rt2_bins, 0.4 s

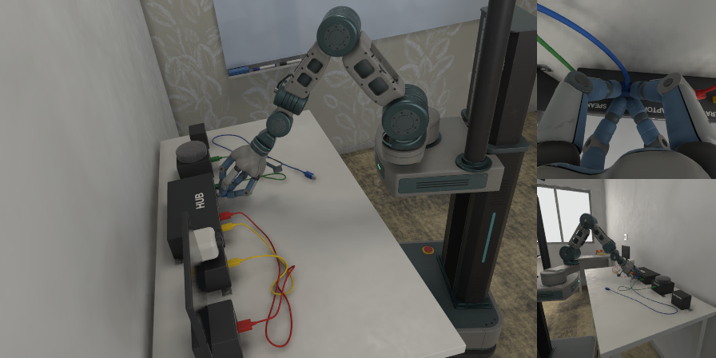R 629 155 59, 69 16 -70, 26 85 45, 14, tips 0 -20 155, 18 0 155, 0 12 158, -12 0 158. Base. Camera 343 1134 778, 13 -81 -57, -99 -6 -13

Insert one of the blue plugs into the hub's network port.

0 135 130 126 128 126 128 255 128 128 128 128 128 128 128 128 128 128 128 128 128 128 128
